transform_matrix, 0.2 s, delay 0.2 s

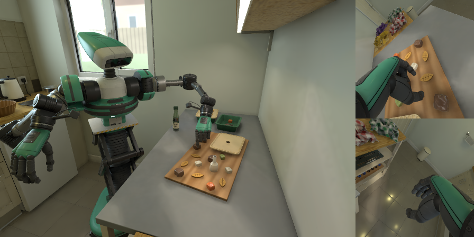R 520 -349 177, 0 -1 -100, 78 -63 1, 40, tips 15 19 124, 21 74 125, 4 74 126, -12 75 122, -27 77 109. L 507 300 84, -1 0 -100, -63 77 0, 29, tips 15 -16 125, 15 -77 126, 6 -44 74, -10 -40 66, -21 -39 59. Base. Camera 1139 -246 540, -78 51 -36, 55 84 0
right matrix: 0.630 0.776 0.002 0.520 0.776 -0.630 -0.006 -0.349 -0.004 0.005 -1.000 0.177; gripper: 0.040; thumb: 0.015 0.019 0.124; index: 0.021 0.074 0.125; middle: 0.004 0.074 0.126; ring: -0.012 0.075 0.122; little: -0.027 0.077 0.109
left matrix: -0.774 -0.633 -0.009 0.507 -0.633 0.774 -0.003 0.300 0.009 0.003 -1.000 0.084; gripper: 0.029; thumb: 0.015 -0.016 0.125; index: 0.015 -0.077 0.126; middle: 0.006 -0.044 0.074; ring: -0.010 -0.040 0.066; little: -0.021 -0.039 0.059
base: 0.000 0.000 0.000

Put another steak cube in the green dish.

right matrix: 0.630 0.776 0.001 0.520 0.776 -0.630 -0.005 -0.349 -0.003 0.005 -1.000 0.177; index: 0.021 0.074 0.126; ring: -0.012 0.075 0.121; little: -0.028 0.077 0.109
left matrix: -0.925 -0.380 -0.006 0.542 -0.380 0.925 0.001 0.219 0.005 0.004 -1.000 0.085; middle: 0.006 -0.043 0.074; ring: -0.010 -0.040 0.065
base: 0.000 0.000 -0.001
